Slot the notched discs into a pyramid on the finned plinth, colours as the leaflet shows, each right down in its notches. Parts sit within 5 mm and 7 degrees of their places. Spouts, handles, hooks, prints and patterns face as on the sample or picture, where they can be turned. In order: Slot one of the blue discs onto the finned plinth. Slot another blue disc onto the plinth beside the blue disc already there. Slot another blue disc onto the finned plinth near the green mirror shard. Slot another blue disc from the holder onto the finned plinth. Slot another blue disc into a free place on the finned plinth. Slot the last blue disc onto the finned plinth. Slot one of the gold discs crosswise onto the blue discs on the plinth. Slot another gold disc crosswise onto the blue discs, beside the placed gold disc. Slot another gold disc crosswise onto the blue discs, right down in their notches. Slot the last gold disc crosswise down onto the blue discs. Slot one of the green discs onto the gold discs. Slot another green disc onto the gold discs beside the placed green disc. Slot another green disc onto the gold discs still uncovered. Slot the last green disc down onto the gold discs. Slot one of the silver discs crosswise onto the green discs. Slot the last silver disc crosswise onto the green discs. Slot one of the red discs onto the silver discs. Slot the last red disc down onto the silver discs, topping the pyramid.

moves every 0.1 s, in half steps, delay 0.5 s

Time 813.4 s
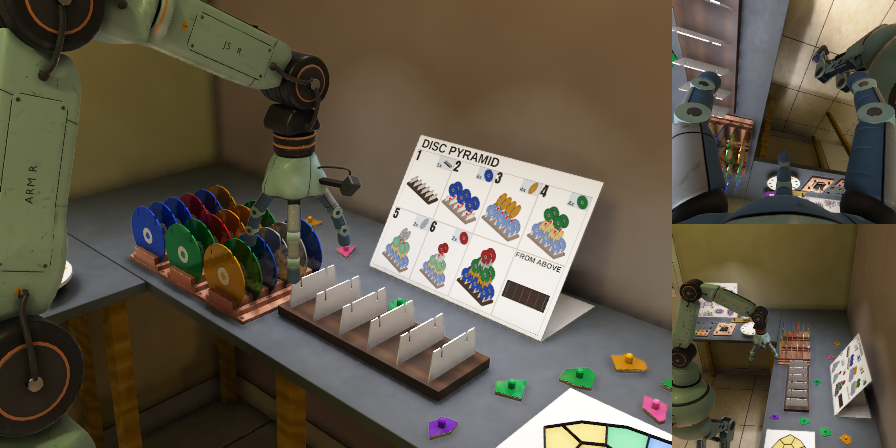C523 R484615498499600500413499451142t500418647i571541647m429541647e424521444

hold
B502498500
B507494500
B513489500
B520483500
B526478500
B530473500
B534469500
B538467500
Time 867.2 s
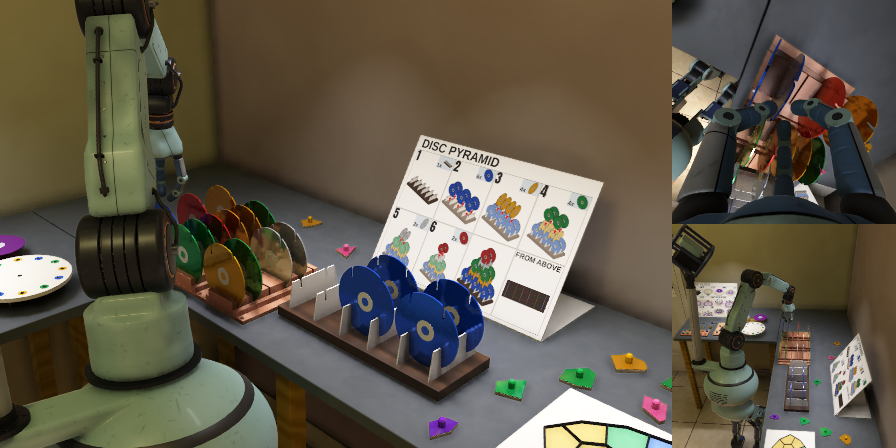C523 R410637615494600504573502569018t500483647i515508647m485509647e418533537

Rt500502499i498498499m503498499
Rt500510494i489493492m511492492
Rt500519489i480488484m520487484
Rt500524485i475484479m525484478
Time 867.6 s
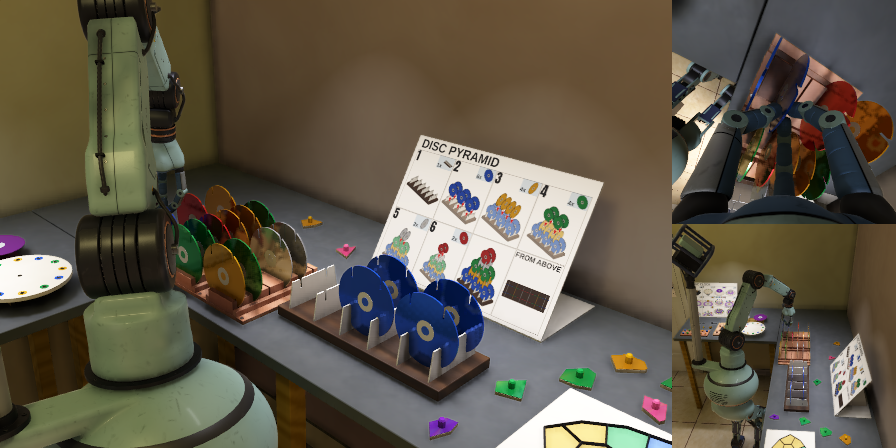C523 R410644615494600504573502569005t500489647i509506647m491506648e418534540

hold
Rt500522486i477485481m523484480
hold
hold
R500492500
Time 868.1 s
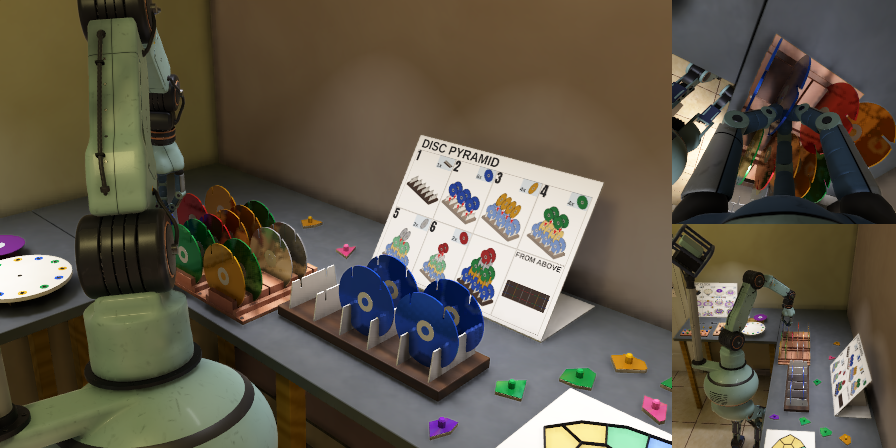C523 R410644615494600504573502569000t500492646i505504645m495504646e418535540

R502482500
R502468500i478484481
R500452500
R500434498
R504422496
R515412491
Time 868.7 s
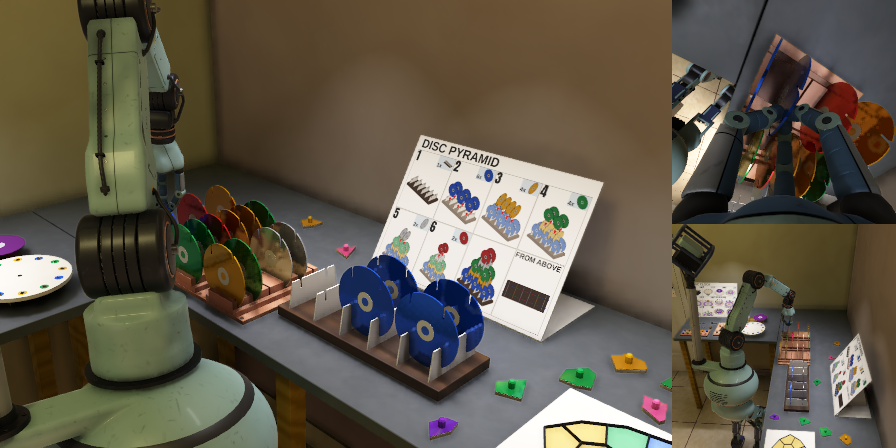C523 R410642615494600504573502569000t500492646i505504645m495504646e418534539

R531410483
R548420474498500498500
R563430465m522483480
R577446458i479483482
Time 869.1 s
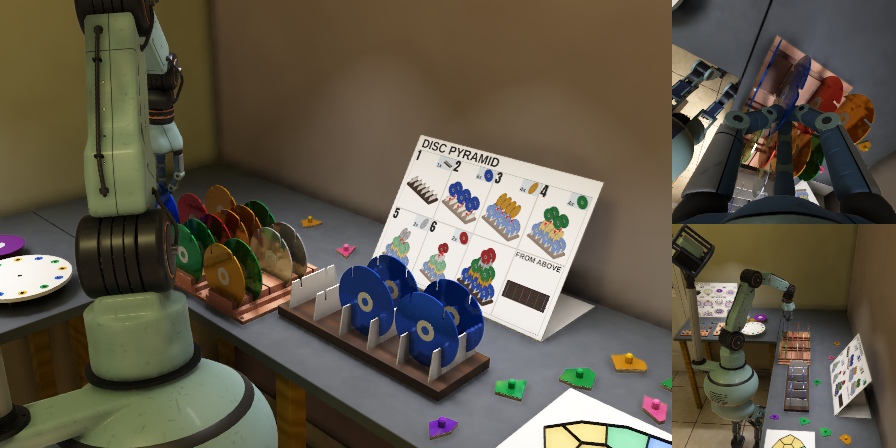C523 R410629615494600504573502569000t500492646i505504645m495504646e418530534

R584460453498500498500
R588474451
R590484448496500498500t500521487i476485480m524485479
R592492448
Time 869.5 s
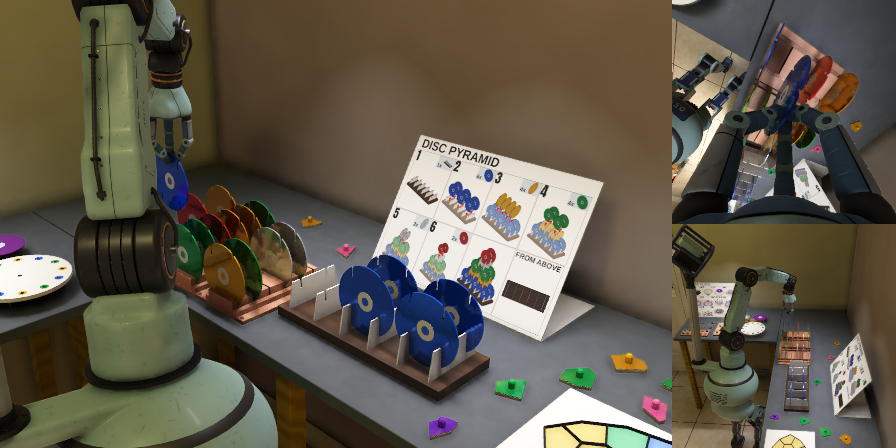C523 R420611610495600504572501569000t500492646i505504645m495504646e421525524

R594500448498500498500
R594506448
R594510448498500496500
R592514448
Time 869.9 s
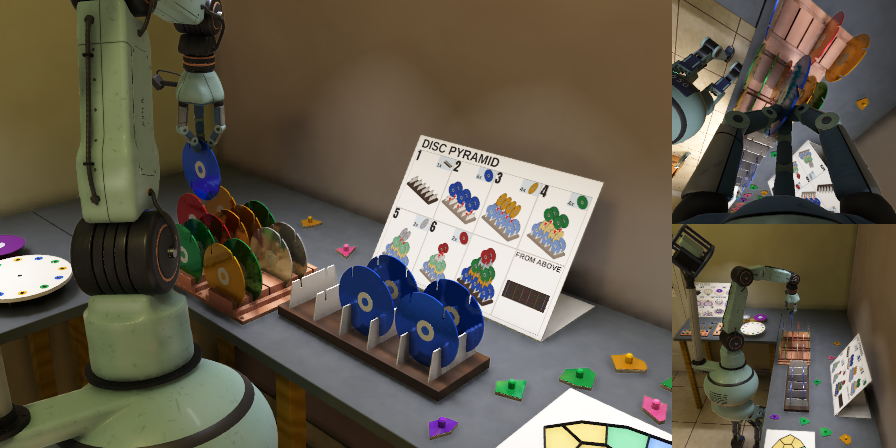C523 R439605599495600503572502569000t500491646i505504645m495504646e424521515

R592518448496500498500
R592522448
R592526448498500498500
R590530450498500496500
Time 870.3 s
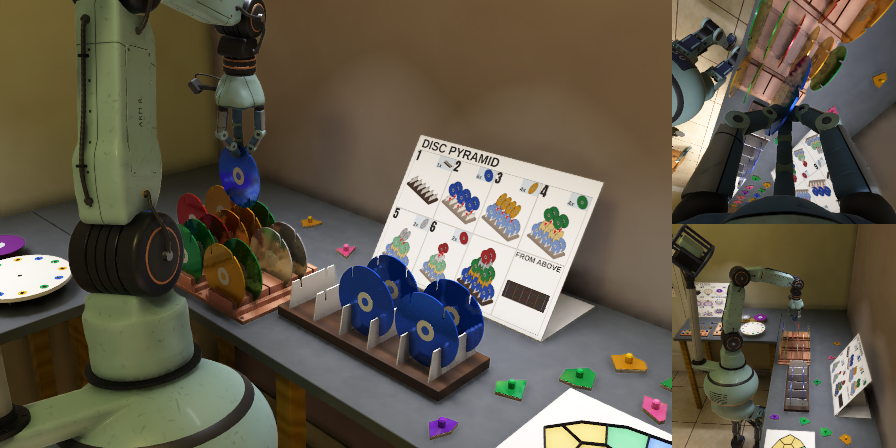C523 R460605588495600502572502569000t500492646i505504645m495504646e426520511

R586532453
R579534455
R571536462498500498500
R554536471
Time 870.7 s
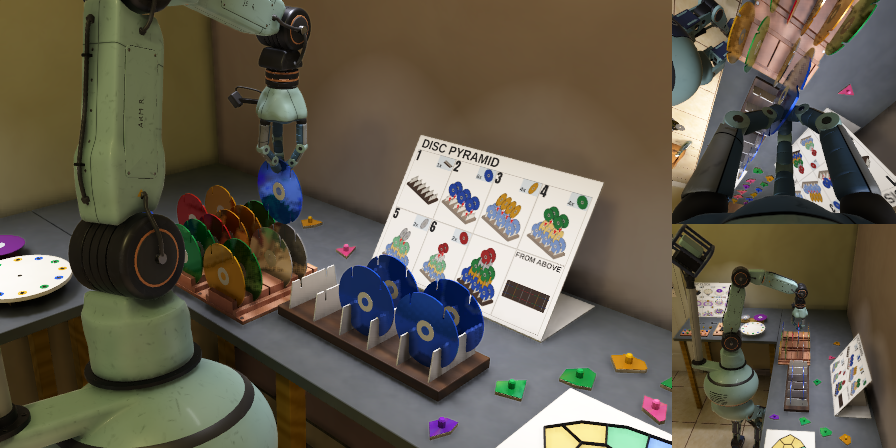C523 R480610576495600501572503569000t500492646i505504645m495504646e431520511

R537534481
R519530488
R508524495
R502516500
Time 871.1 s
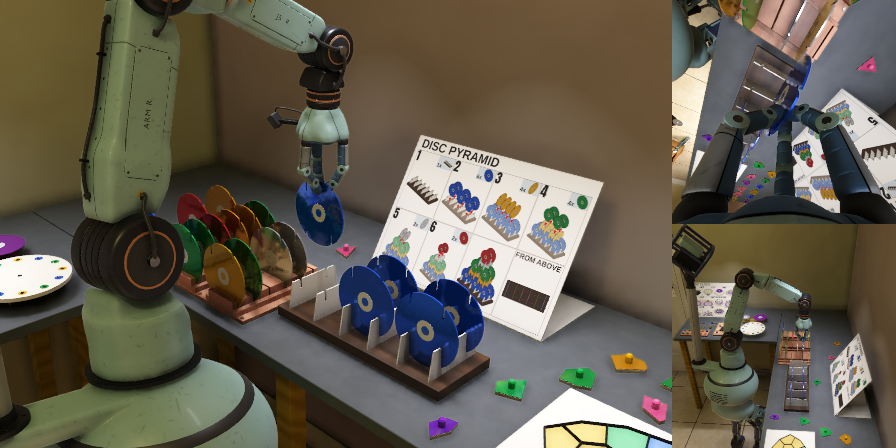C523 R499618566496600500572503569000t500492646i505504645m495504646e438522514

R500508500
R500504500
hold
hold
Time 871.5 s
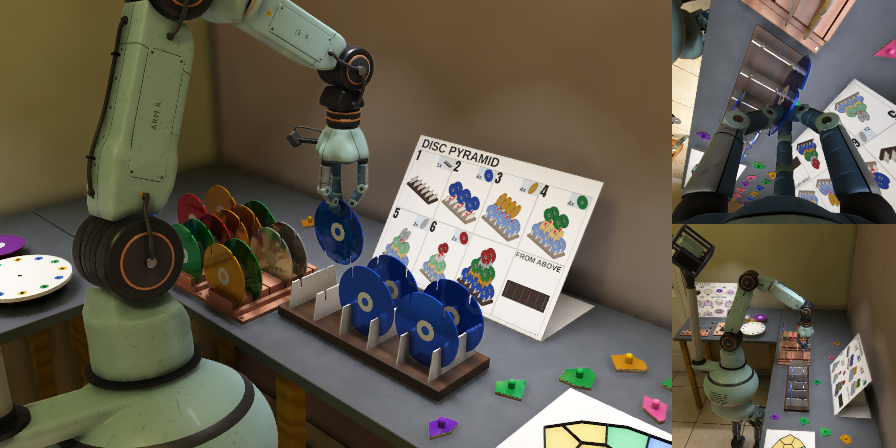C523 R502624564497600499572503569000t500492646i505504645m495504646e443523516

hold
hold
R500506500
R498516500
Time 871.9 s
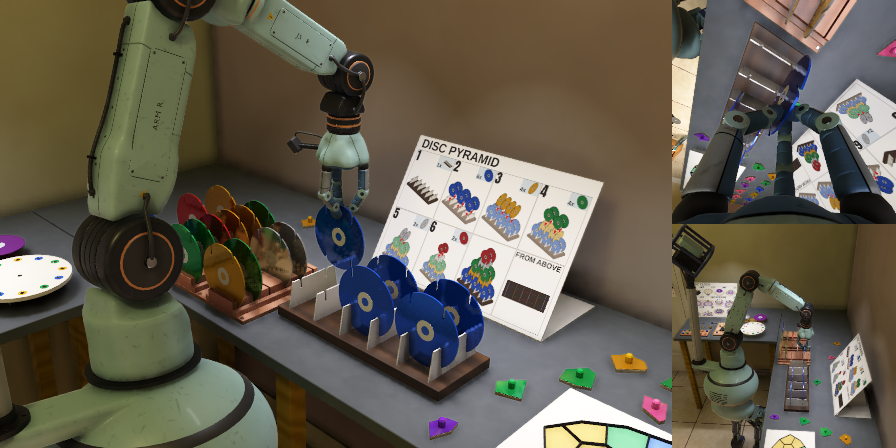C523 R503625564497600499573503569000t500492646i505504645m495504646e443523517

R498526500
R500532500
R500534500
R500534500
R500544500m524485480
R500558500
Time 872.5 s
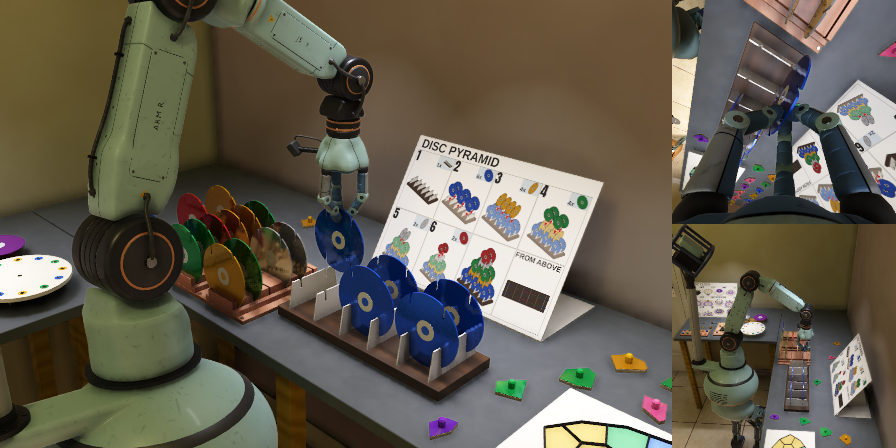C523 R502629564497600499573503569000t500492646i505504645m495504646e444524518

R500556500
R498546500
R498534500
R500526500
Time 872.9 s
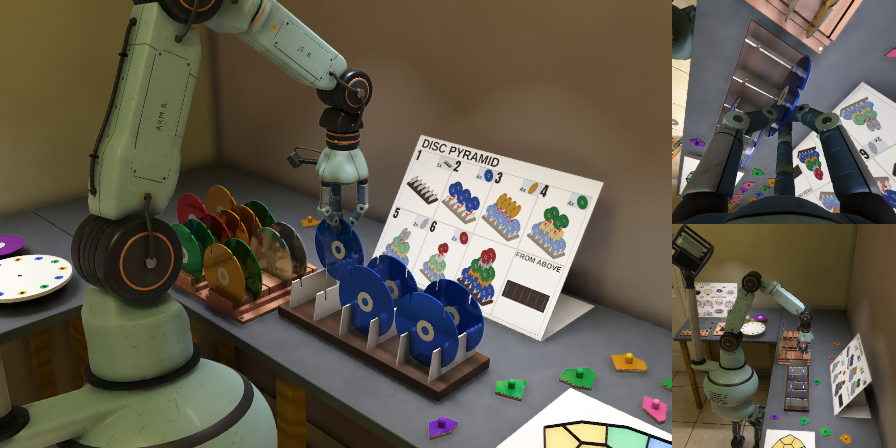C523 R503635564498600500573502569000t500492645i505505645m495504645e446525520

R502522500
R502524500
hold
hold
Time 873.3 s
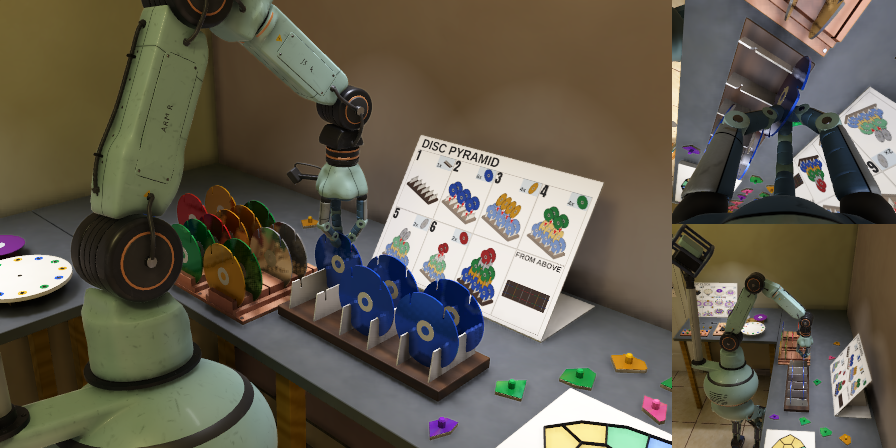C523 R502640563497600499573502569000t500492645i505504645m495504645e448526522

hold
R502514500t500511494i487492491m513492491
R502508500t500501500i499500500m501500500
R502504502t500498500i502501500m498501500
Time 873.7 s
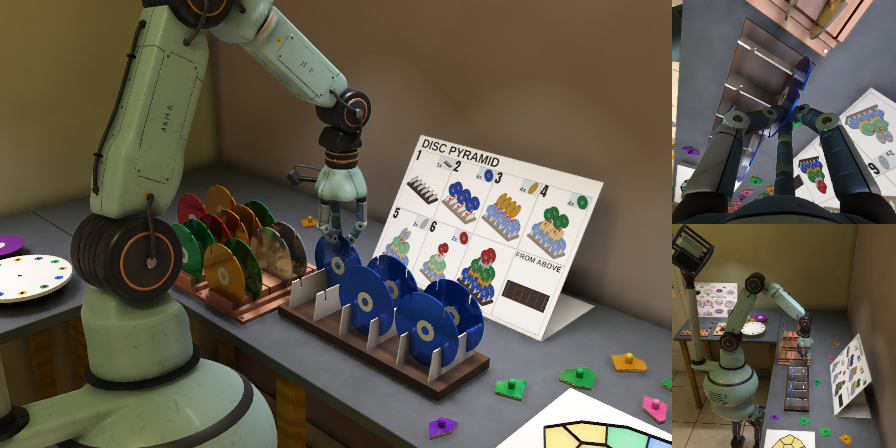C523 R502641563498600500573502569000t500492645i505504645m495504645e448526522

R502498502t500496500i503502500m497502500
R500490500t500493500i506503500m494503500
R500482500t500492500i506503501m493503501
R500470500t500495501i506502501m494502501
R498460500i504501501
R487458507m498500500
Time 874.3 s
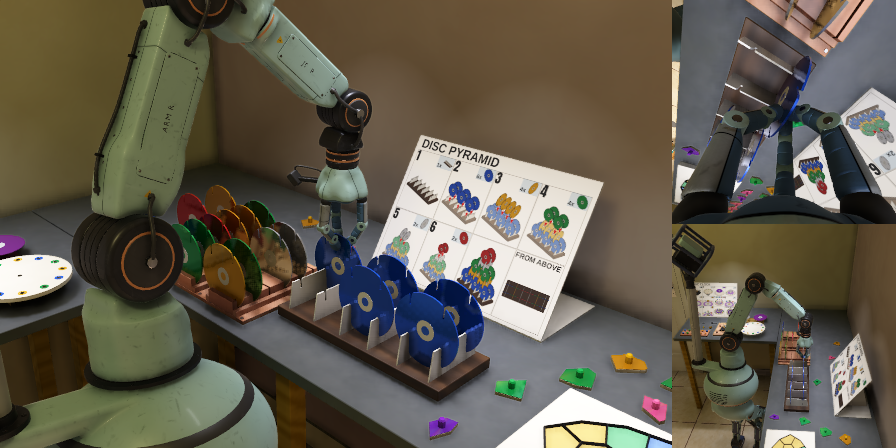C523 R502641564497600499573503569003t500489646i507506646m493506646e448526522

R469460515
R448466524i501500500m499500500
R428472532
R415478539502500502500
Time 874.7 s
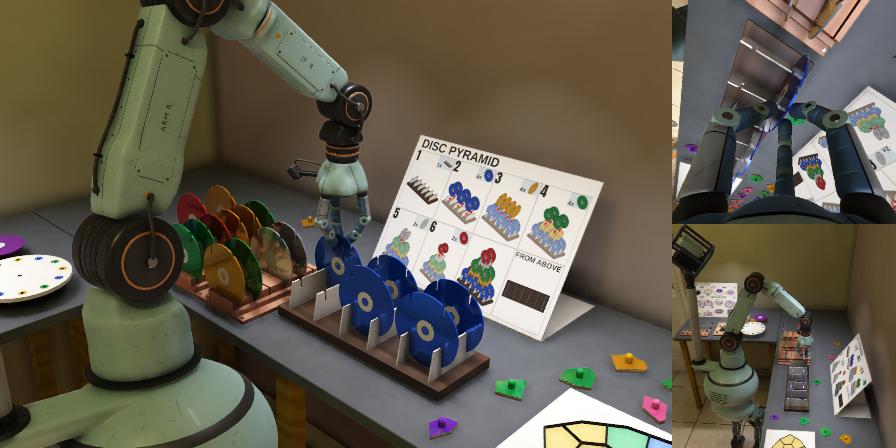C523 R502635564497600499573502569017t500482646i513509646m487509647e446525519

R409484542
R405488544
R403492546502500502500
R405496544
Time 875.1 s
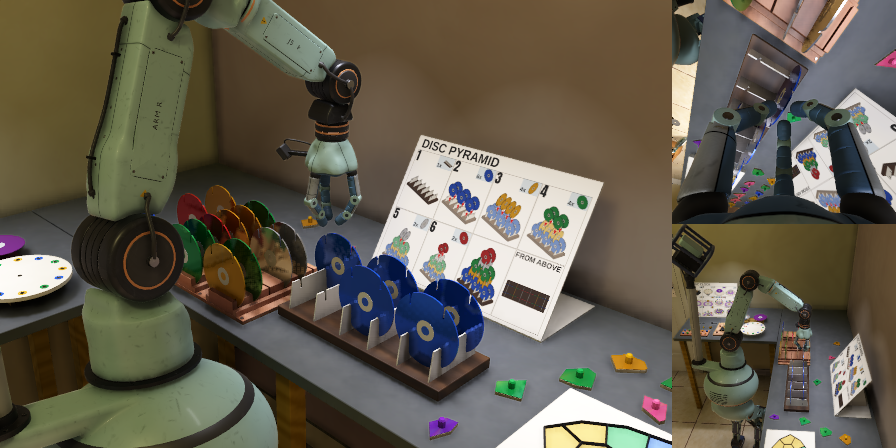C523 R494627568498600499573502569019t500482647i515509646m485509647e438522516

R403500544
R403502544502500502500
R403504546
R403504546502500504500
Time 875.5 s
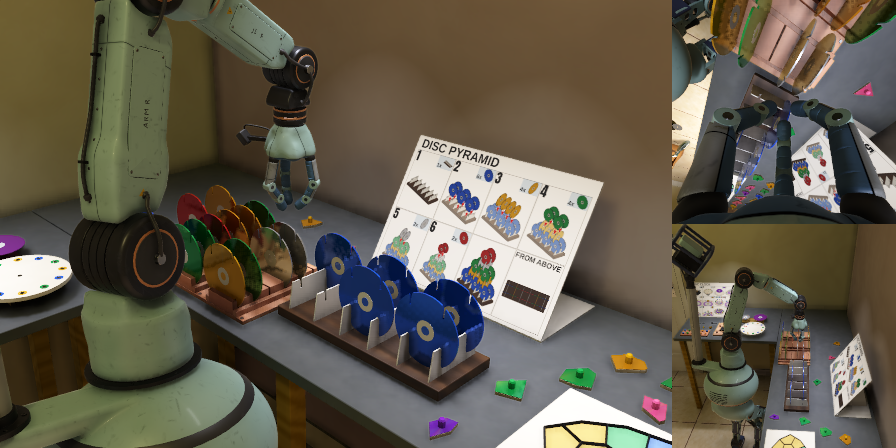C523 R471624578497600500573502569019t500482647i515509646m485509647e430521514

R403506546504500504500
R403510544
R403512544
R405514546502500502500
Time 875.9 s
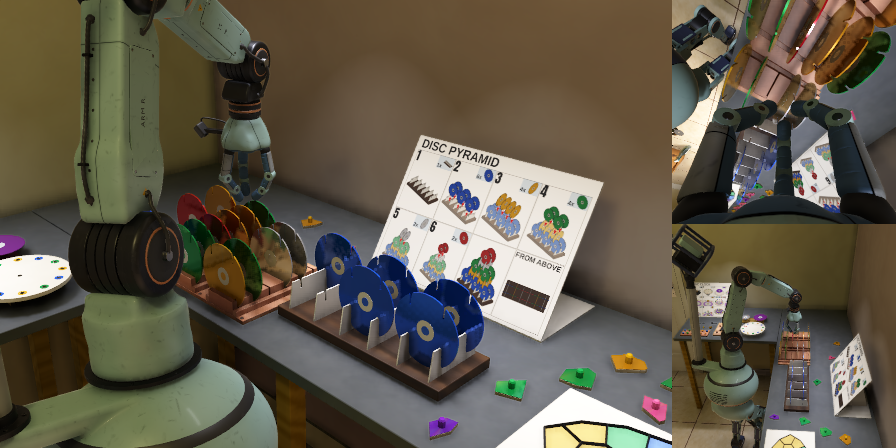C523 R452624586497600501573502569019t500482647i515509646m485509647e426521514

R407516546
R415520541
R423522536502500502500
R440522529
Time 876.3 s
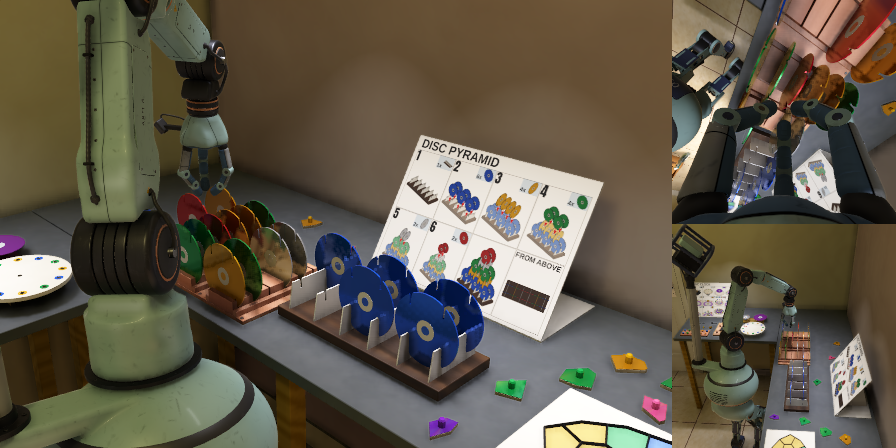C523 R431625596496600502573501569019t500482647i515509646m485509647e422523519

R455522520502500502500
R473522512
R486520505
R496516502
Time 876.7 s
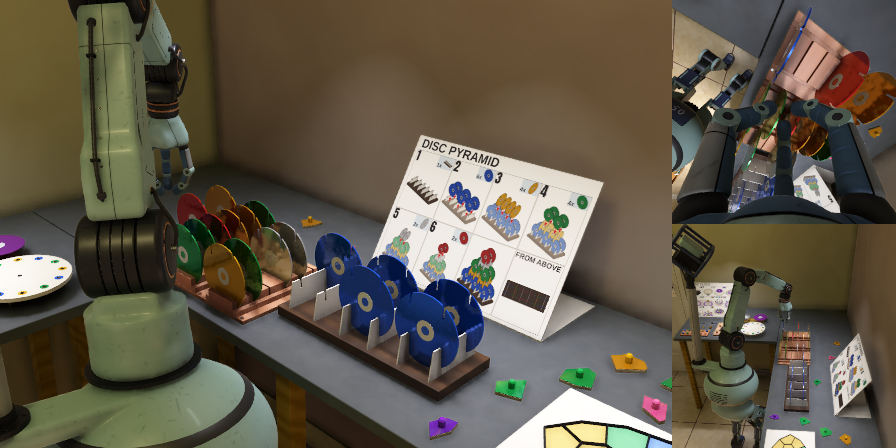C523 R412629605496600503573501569019t500482647i515509646m485509647e418527527

R500508500
R500504500
hold
hold
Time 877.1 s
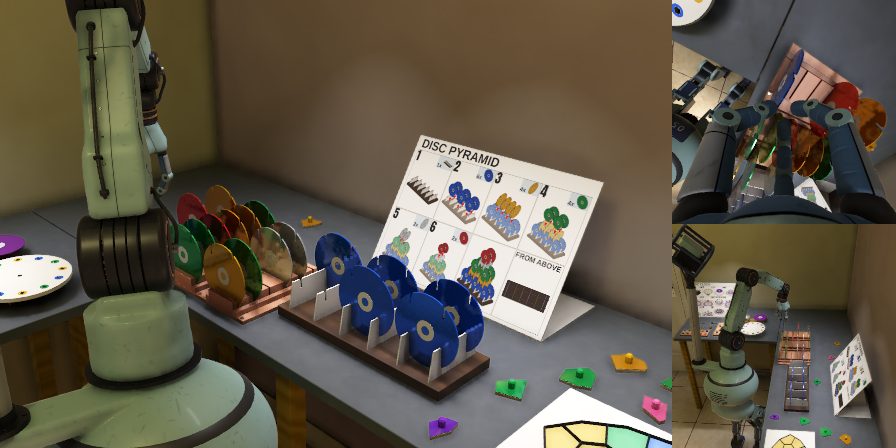C523 R403634609496600503573501569019t500482647i515509646m485509647e416529531

hold
R502510500500500502500
R502520500t500506500i496498500m504498500
R502530500500500502500
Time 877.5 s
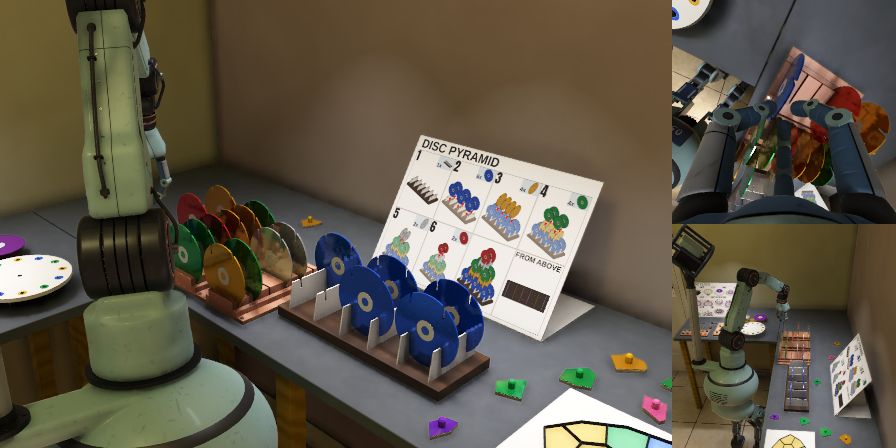C523 R403635609496600504573501569019t500482647i515509646m485509647e415530532

R500536500t500506500i496498500m504497500
R500532500t500506500i496497500m505497500
R500522500t500506500i496497500
R500510500t500502500i496497500m505497500
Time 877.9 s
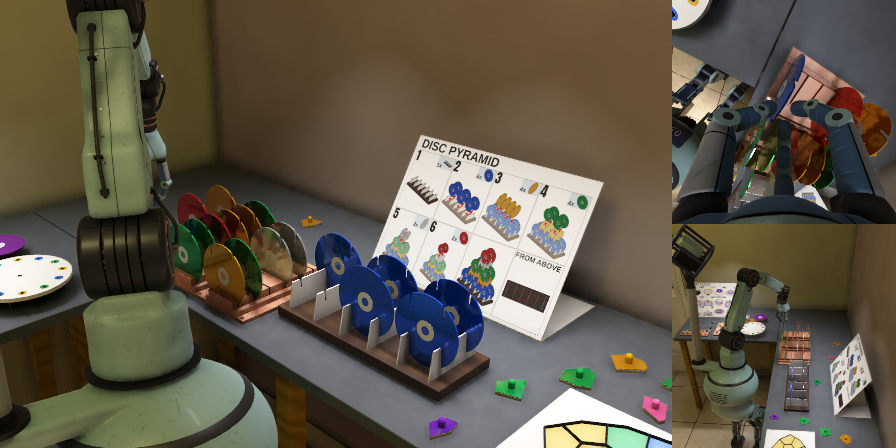C523 R403637609495600504573501569018t500483647i515509646m486508647e416530533

R500504500t500500499i495497500m499500500
Ri495496500
Rt500507497i495496497m506496497
Rt500516493i486491489m517489490
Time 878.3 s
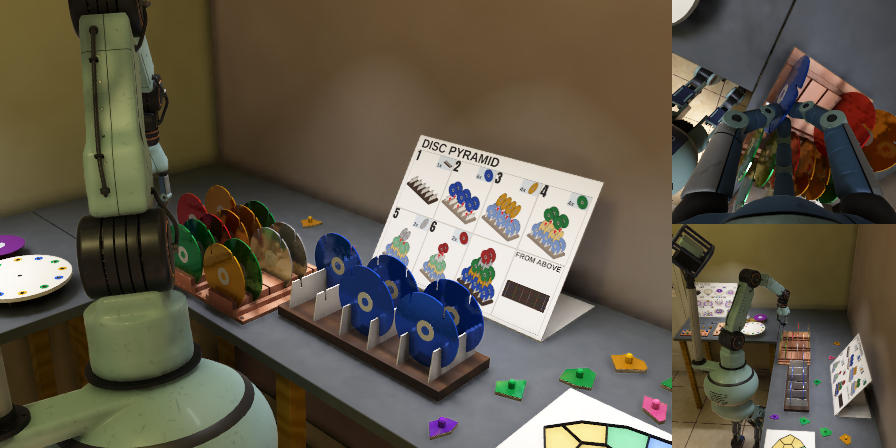C523 R403644609494600504573502569006t500490647i510506647m491506647e415532536

Rt500523487i477486480m526484481
Rt500524485i474484477m526483478
Ri475483478
R500498500m525484479
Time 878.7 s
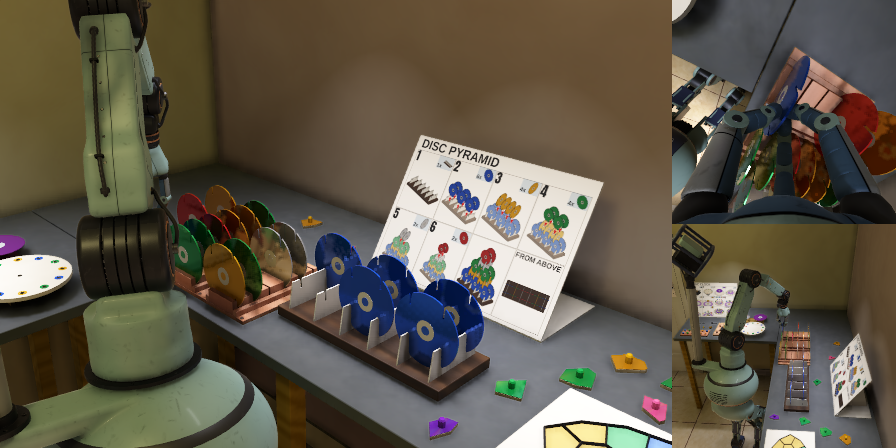C523 R403644609494600504573502569003t500489647i506505648m491506647e415532536

R500490500
R500480500
R500464500
R500448500
R502428498i476484479
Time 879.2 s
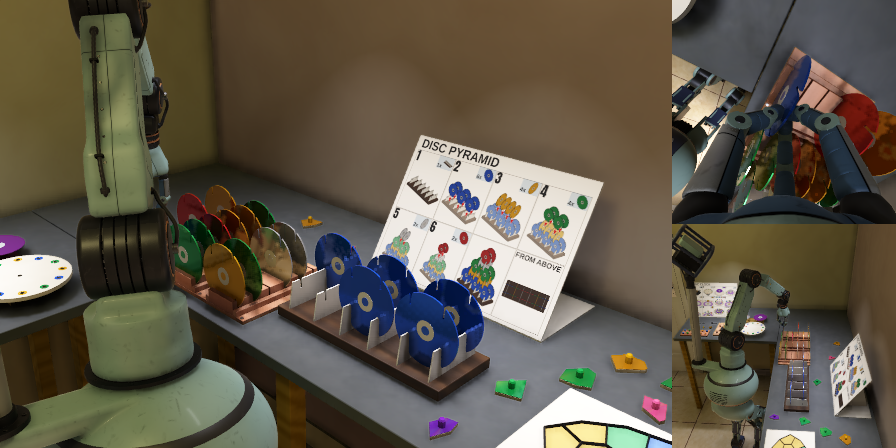C523 R403644609494600504573502569000t500492647i505505646m495505646e415532536

R508414495
R521406486
R536408477498500498500
R555420463
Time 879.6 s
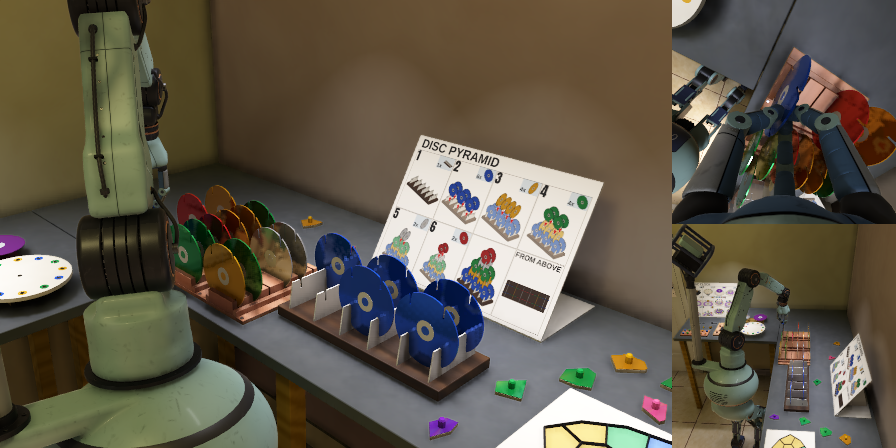C523 R403637609494600504573502569000t500492647i505505646m495505646e416530532

R570434454
R582452447498500498500
R589466440496500498500
R593480440
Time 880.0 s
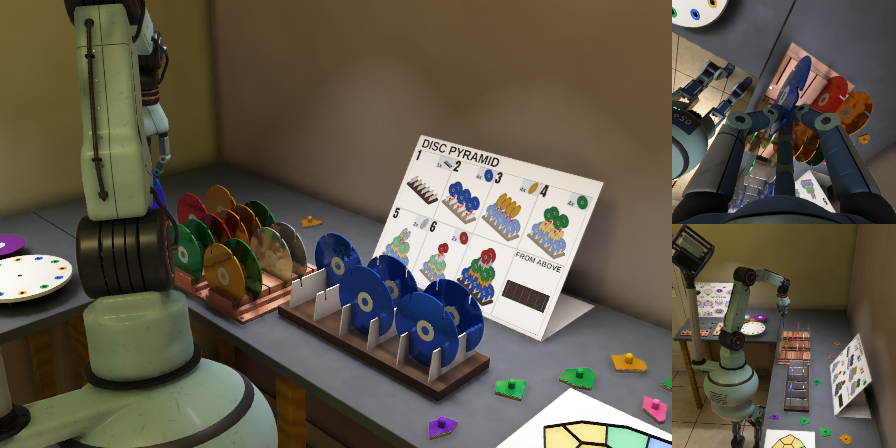C523 R409615605495600504573501569000t500492646i505505646m495505646e418524522

R595490438
R595500438498500496500
R593506438496500496500
R595512438
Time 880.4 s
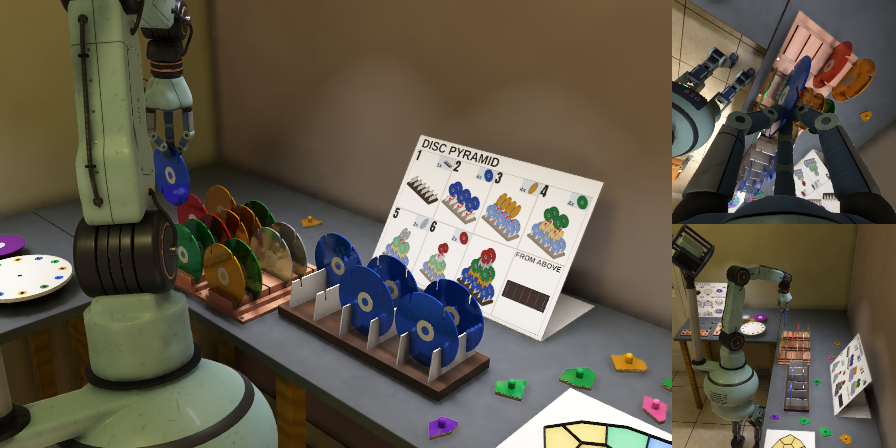C523 R425606595495600503573502569000t500492646i505505646m495505646e421520510

R597516438
R595520438498500496500
R595526440
R593532440496500498500
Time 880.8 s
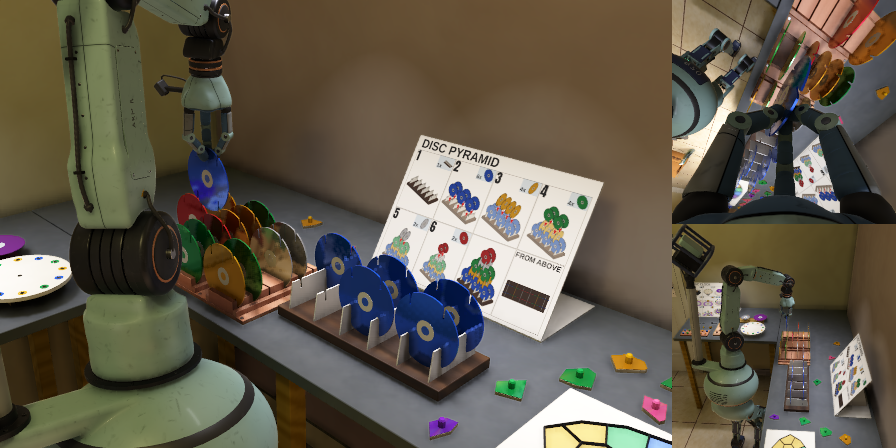C523 R445605581495600502573502569000t500492646i505505646m495505646e421518501

R591534440496500498500
R586536445
R578540449498500496500t501523485i476485480
R561540461
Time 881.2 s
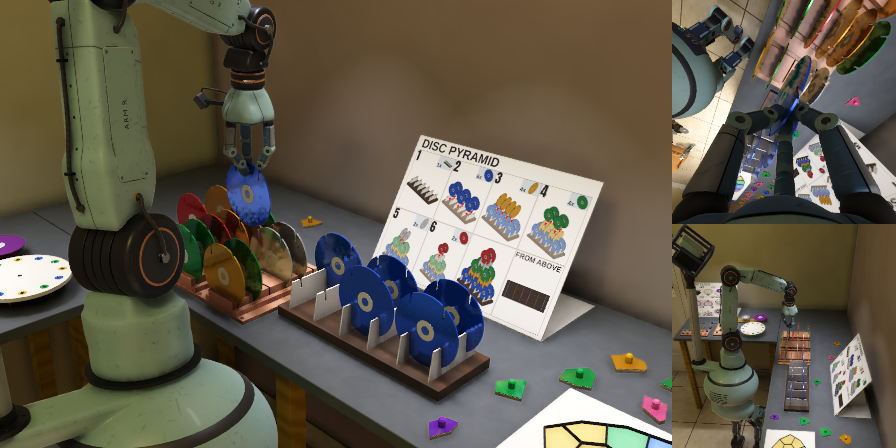C523 R465609568496600501573502569000t500492646i505505646m495505646e422518500

R546538472
R527534484t501523485i475484479
R509530493t501523485
R502520498t501523485
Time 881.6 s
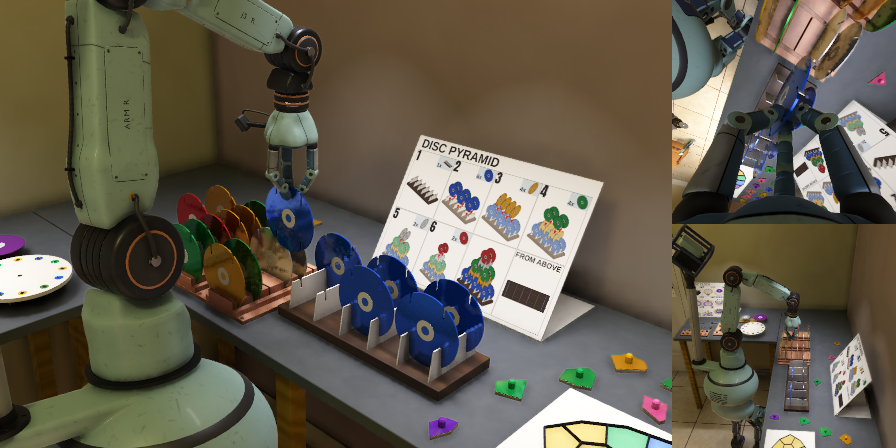C523 R486617555497600500573503569000t500492646i505505646m495505646e427518504

R500512500t501523485
Rt501523485
Rt501523485
R500500500t501523485
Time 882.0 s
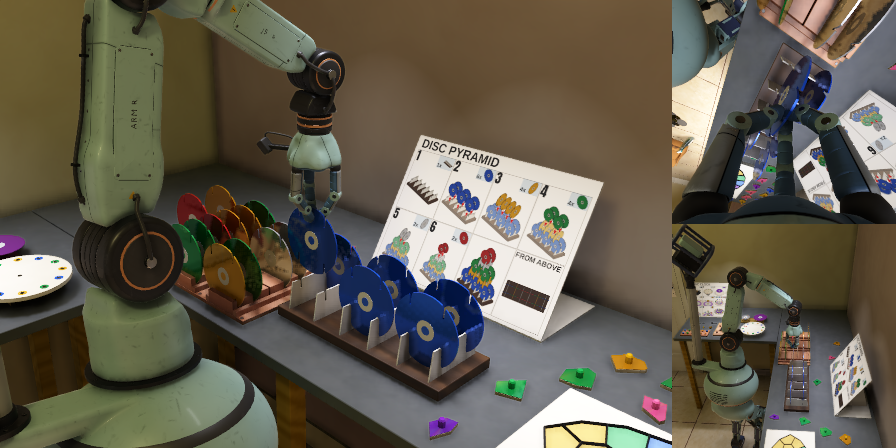C523 R490623552497600499573502569000t500493646i505505646m495505646e431519507

Rt501523485
Rt501523485
Rt501523485
Rt501523485
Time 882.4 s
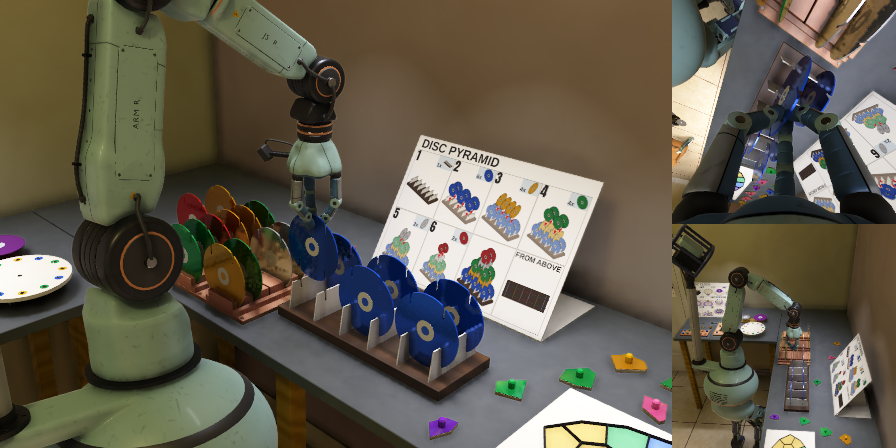C523 R490625552498600499573502569000t500493646i505505646m495505646e432519507

Rt501523485
Rt501523485
R498508498498500498500t501523485
R498516498t501523485
R498526500500502498500t501523485
R498532500500502498500t501523485
R498534500t501523485
R500534500t501523485
R500546498t500522486m525483479
R500558500
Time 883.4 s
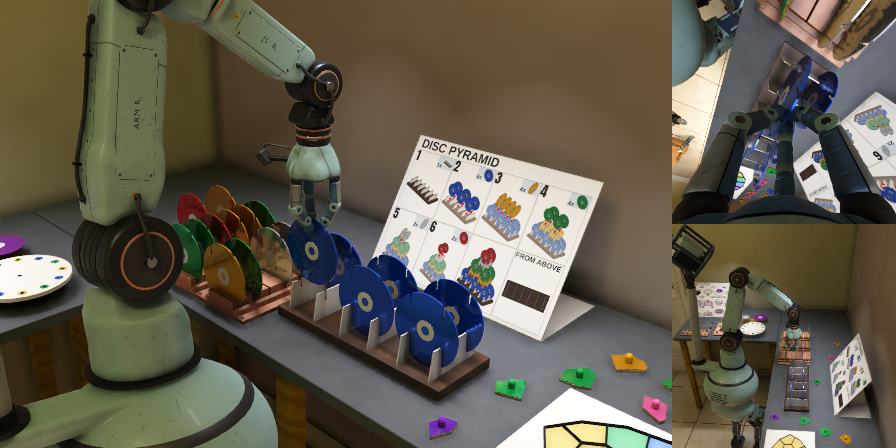C523 R490629552499600499573502568000t500493646i505505646m495505646e432519508

R500556500
R500546500
R498534498
R498524498
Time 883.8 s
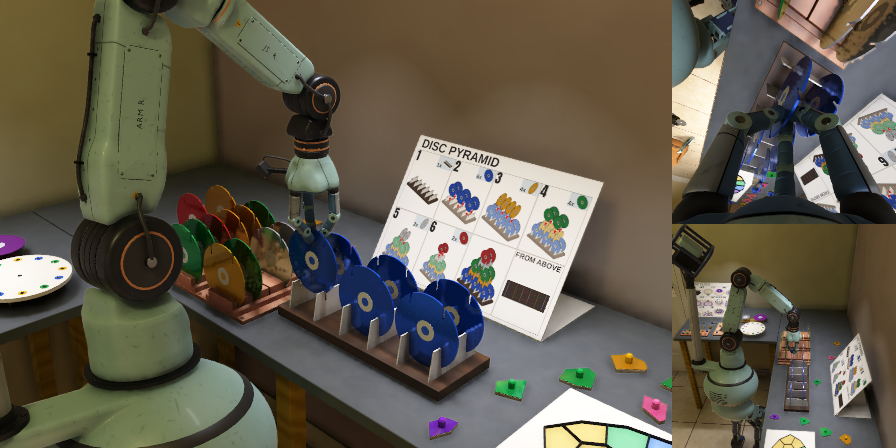C523 R490634552500600499573501568000t500493646i505505646m495506646e435520511

R500522500t500521487
R500524500
hold
R500524500
